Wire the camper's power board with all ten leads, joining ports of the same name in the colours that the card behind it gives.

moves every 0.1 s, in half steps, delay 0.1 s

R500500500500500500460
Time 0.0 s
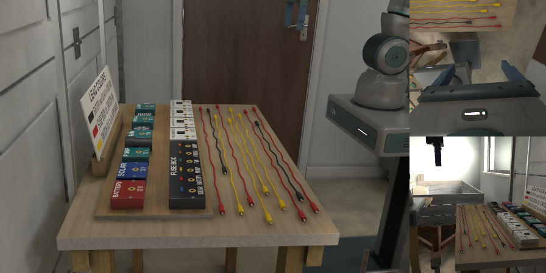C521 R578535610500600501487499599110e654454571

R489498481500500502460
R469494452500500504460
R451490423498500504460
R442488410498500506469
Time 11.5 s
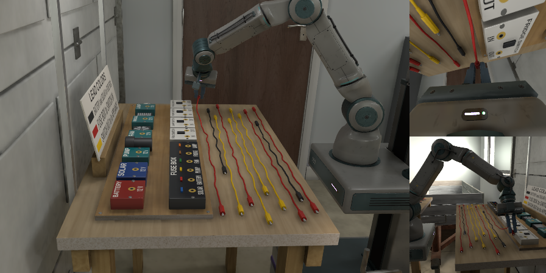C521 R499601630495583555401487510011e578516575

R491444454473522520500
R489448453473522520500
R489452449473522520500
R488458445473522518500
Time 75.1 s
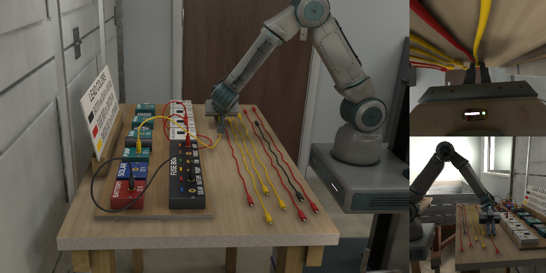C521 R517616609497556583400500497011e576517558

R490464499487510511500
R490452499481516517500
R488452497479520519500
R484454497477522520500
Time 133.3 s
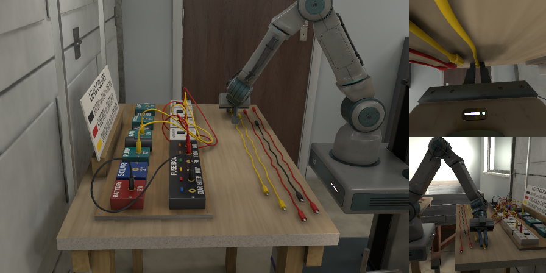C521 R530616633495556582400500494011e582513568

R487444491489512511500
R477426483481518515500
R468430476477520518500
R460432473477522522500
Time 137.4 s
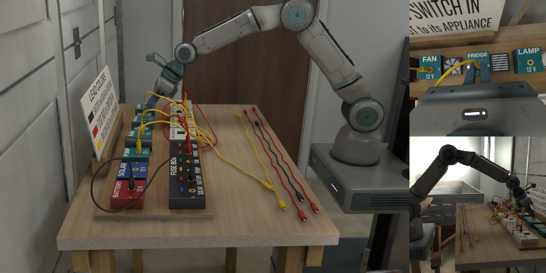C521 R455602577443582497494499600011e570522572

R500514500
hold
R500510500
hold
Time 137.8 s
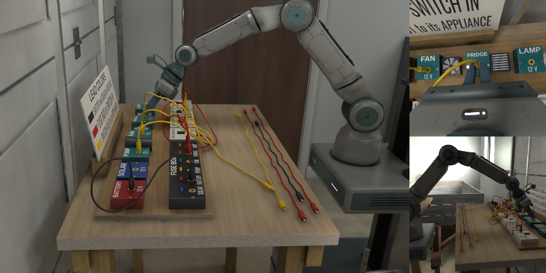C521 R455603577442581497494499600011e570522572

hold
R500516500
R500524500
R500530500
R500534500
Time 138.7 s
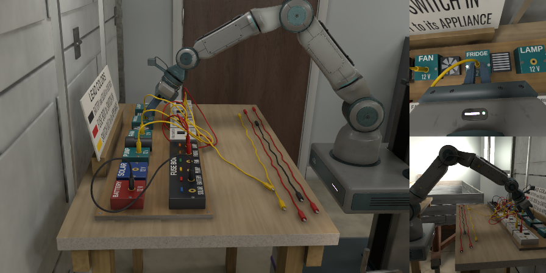C521 R455605577440580497494499600011e569523573

R500496500
R500494500
hold
hold
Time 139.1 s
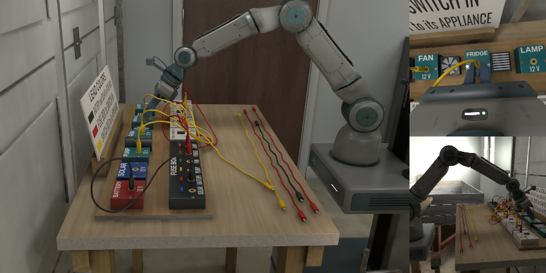C521 R455605577443582497494499600011e569523572

R500494498500500500511
hold
hold
hold
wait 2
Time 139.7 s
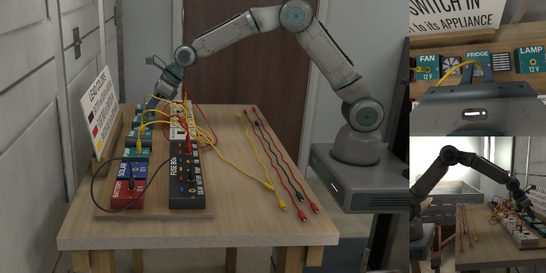C521 R455604577443582497494499600022e569523572

R520472499
R542444493500500498500
R557426484495506488500
R556432472488512475500
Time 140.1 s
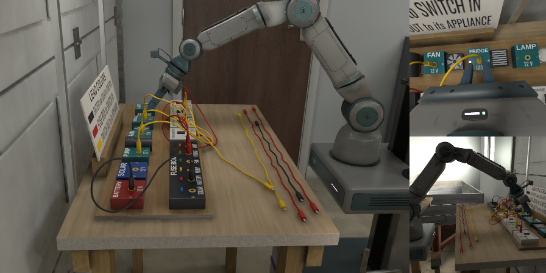C521 R461596576444583497494500600022e574519571

R558438460486516467500
R561442450486516467500
R562456440486516467500
R564470432486516467500
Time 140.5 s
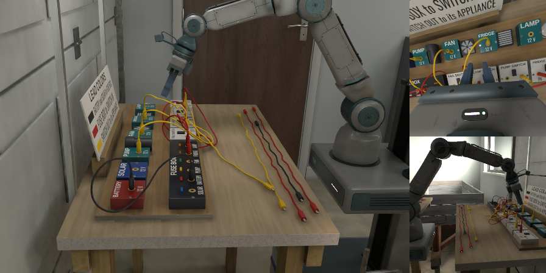C521 R473584567462592493506510599022e581514567

R563484428486516465500
R561492424486516467500
R561500422486516467500
R561504422486516467500
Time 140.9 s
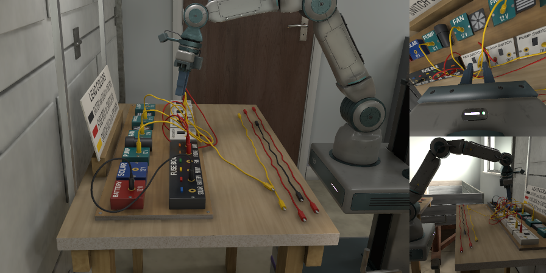C521 R486581552483598487521517596022e582513563

R559504422484516467500
R559506422484516467500
R559506422486516467500
R559506422486516467500
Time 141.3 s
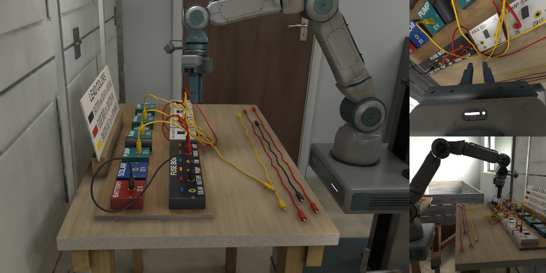C521 R498582536504597477537520591022e582513560

R559506422486516467500
R559506424486516467500
R559508424486514467500
R559512424484516467500
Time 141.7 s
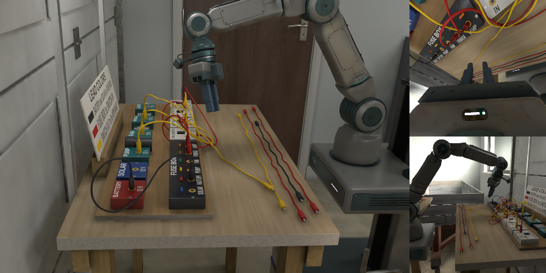C521 R510583519522591466552519584022e581514557

R557520426484516467500
R557526428486516467500
R554538432486516469500
R552546435486516469500
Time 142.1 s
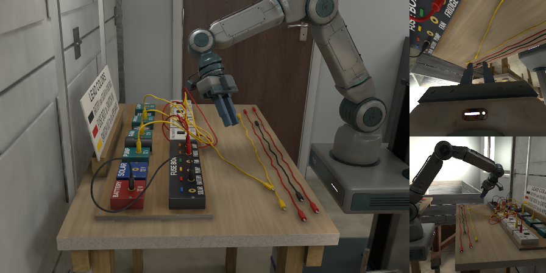C521 R522588504538579453565514575022e580515555

R548556441486516469500
R545562445486516469500
R541566451486514473500
R535562460490512477500
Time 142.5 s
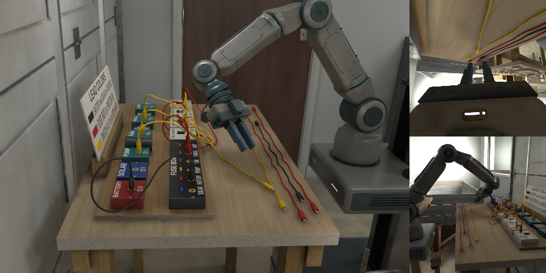C521 R532600491548564440575505566022e576518552

R522538474495508486500
hold
R500500500
hold
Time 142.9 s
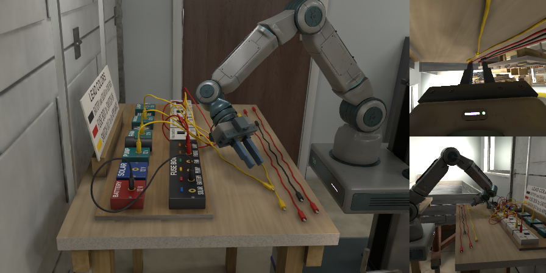C521 R536607486550558436578501563022e572522551

R502502498500502500500
R513510481500512500500
R522520463500524500500
R525528456500526500500
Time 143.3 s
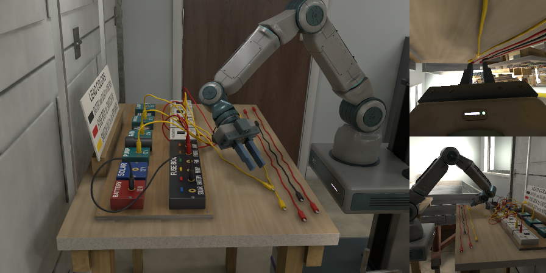C521 R537609484547558433581501558022e572521551

R520534465500522500500
R513534477500514502500
R507530488
R504520496
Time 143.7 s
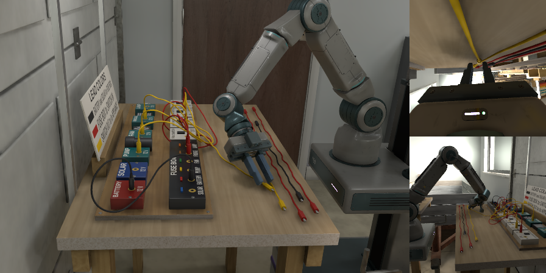C521 R541615477537558427589502547022e574520550

R500510498
R500504500
hold
R500504500500500500478
hold
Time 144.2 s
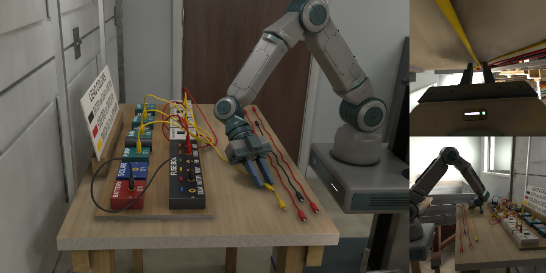C521 R541617477537558427589502546022e573521549

hold
hold
hold
hold
R494470506504496506500
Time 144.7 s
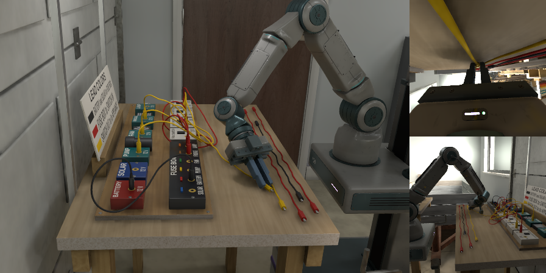C521 R542617477537557427588502547011e573521549

R489434517507492512500
R484406535509488519500
R477404552511486521500
R472406562514486523500
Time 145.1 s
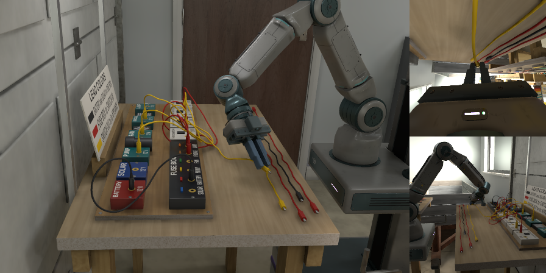C521 R539603482535565433585508552011e581515551

R470412570514484523500
R467424582514484525500
R462438593514484525500
R458456601516482525500
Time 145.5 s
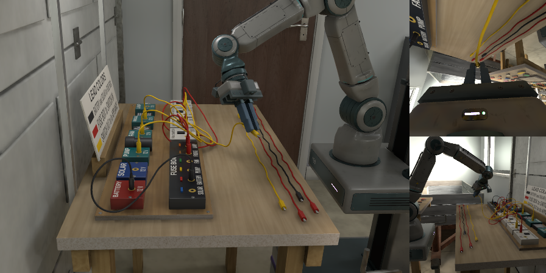C521 R533586498529577443577516562011e592509556

R455470607516482525500
R455484611516484527500
R455490613516484527500
R455494613516482527500
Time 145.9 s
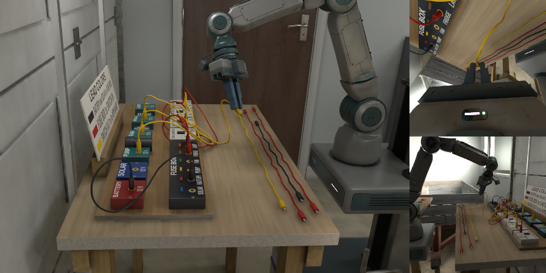C521 R524580521520587456565522573011e595507560

R453496615516482527500
R455496615516482529500
R455494615516484529500
R457494615516484529500
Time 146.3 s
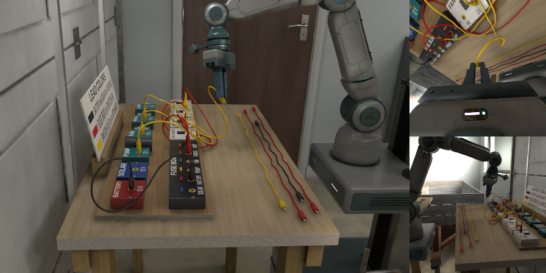C521 R514579545507594468550525583011e596506564

R457496615516482529500
R457498615516482527500
R457498615516484527500
R457496615516484529500
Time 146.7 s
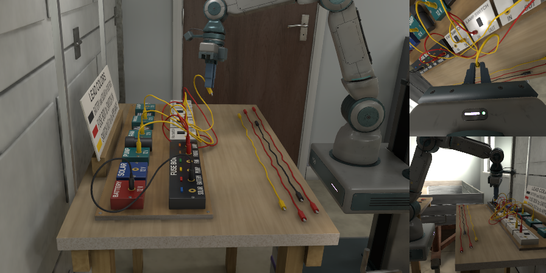C521 R506578569491597478534523591011e596506568

R457496617516484529500
R457498617516484529500
R457498615516484529500
R461498615518482529500
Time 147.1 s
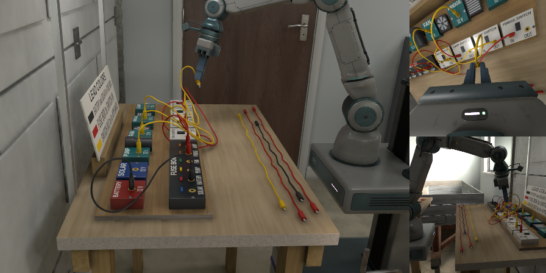C521 R497577593473596487519518597011e595507573

R461500615516482529500
R461508615516484529500
R463520611516484527500
R470548590516484527500
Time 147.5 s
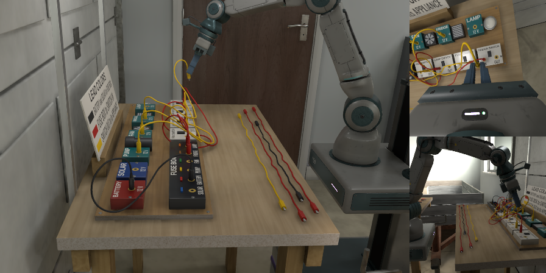C521 R489578617456590494504509600011e592509581

R478574568514486525500
R490588539511490519500
R499582516
R502552502502498504500
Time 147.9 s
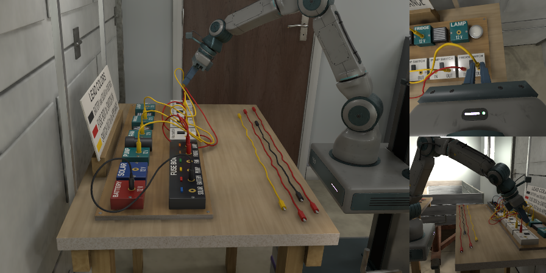C521 R485593630443582497493499600011e589513590

R502518498
hold
hold
hold
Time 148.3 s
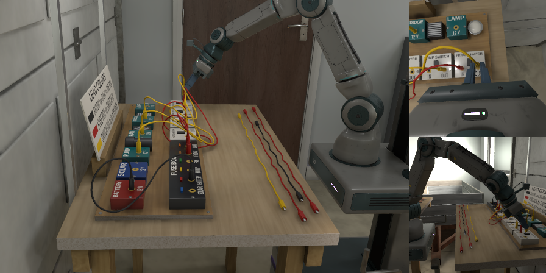C521 R486597630443582497493499600011e589514592

hold
R500512498
R502524498
R502526498
R502518500
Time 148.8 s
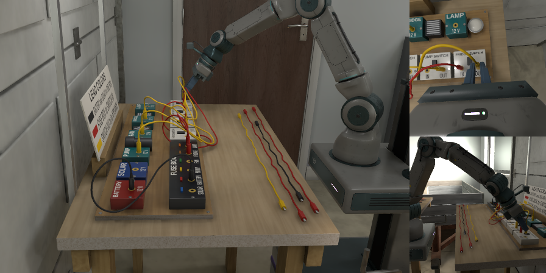C521 R486600629443582497493499600011e588514592

R500514500
R500514500
R500512500
hold
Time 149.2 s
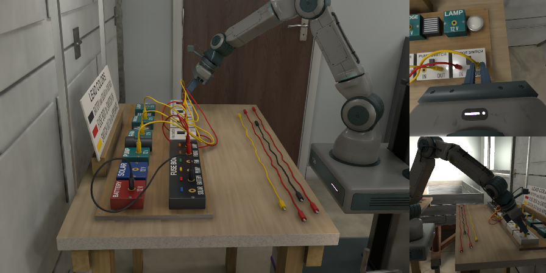C521 R486602630442581497493499600010e588515593

hold
R500516498
R500522498
R500528498
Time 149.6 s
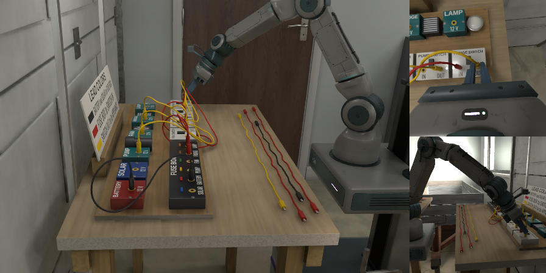C521 R486603630442581497493498600010e588515594

R500530498
R500530498
hold
hold
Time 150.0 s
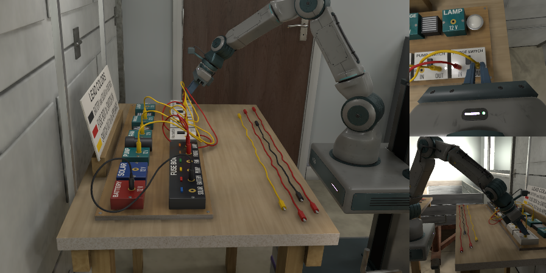C521 R486604630441581497493498600011e588515594

hold
R500508498
R500498498
R500496498
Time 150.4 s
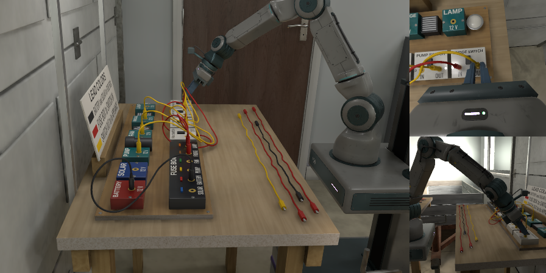C521 R486604630442581497493499600010e588515594

hold
hold
R500496498500500500511
hold
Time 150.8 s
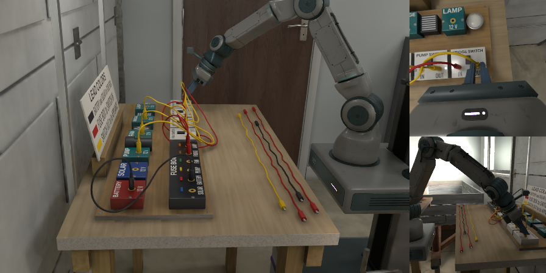C521 R486604630443582497493499600010e587515594

hold
hold
hold
hold
R520472501
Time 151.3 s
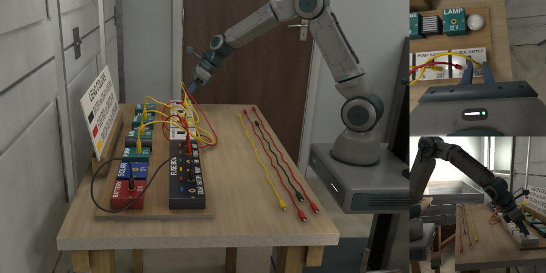C521 R486603629443582497493499600021e587515593

R540448499502498500500
R546442497510490493500
R536460494519482483500
R528470492523478478500
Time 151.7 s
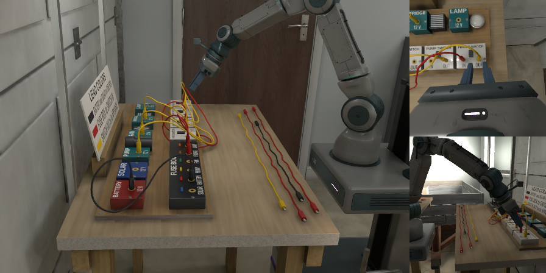C521 R493594629446584498489495599021e593511590

R529470490525478478500
R531470490525478478500
R531470488525476478500
R533472488525476478500
